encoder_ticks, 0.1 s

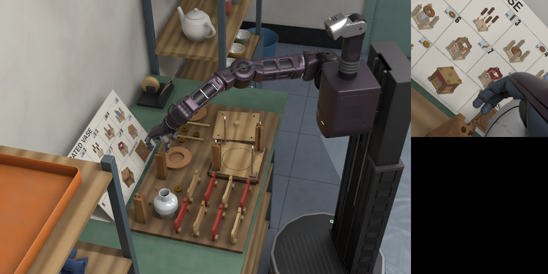R joints 96 1 -117 41 79 -61 71, 701 -43 165, 0 0 -100, 92 -38 0, 44, tips 13 11 104, 20 68 105, 5 68 105, -8 34 56, -18 33 50. Torso joints 681. Base. Camera 649 1368 1468, -6 -74 -67, -99 12 -4
3138,2063,711,2511,2947,1359,2858,44,13,11,104,20,68,105,5,68,105,-8,34,56,-18,33,50,681,0,0,2048

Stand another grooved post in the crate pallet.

3129,2061,709,2509,2940,1365,2865,45,12,10,104,20,68,105,5,68,105,-8,34,56,-18,33,50,681,0,0,2048
